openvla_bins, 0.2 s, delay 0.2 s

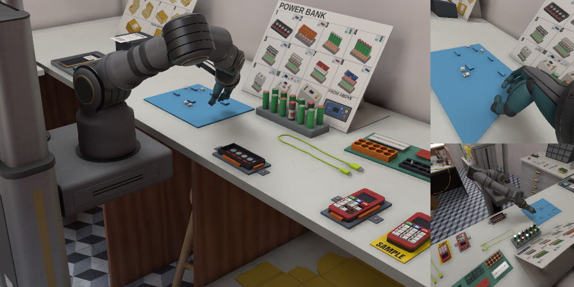R 1 -112 1600, -41 73 55, 51 -32 80, 11, tips 15 23 91, 14 56 92, 5 36 62. Base. Camera 640, 0 -90 -44

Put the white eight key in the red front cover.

112 125 146 129 95 114 36 128 128 128 128 128 128 128 128 128 128 128 128
